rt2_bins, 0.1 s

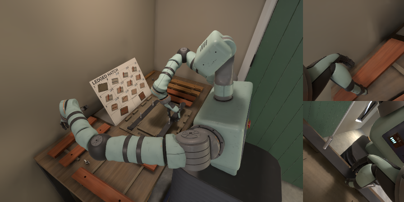R 306 -95 72, 0 0 -100, -100 0 0, 25, tips 13 21 104, 18 58 105, 4 59 105. L 735 273 64, -12 -1 -99, -99 -9 12, 70, tips 12 2 104, 18 -81 105, 3 -80 105. Base. Camera 57 564 713, 41 -68 -60, -85 -52 1

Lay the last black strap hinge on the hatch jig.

0 128 128 128 128 128 128 224 128 128 128 128 128 128 128 128 128 128 128 128 128 128 128 33 128 128 128 128 128 128 128 128 128 128 128 128
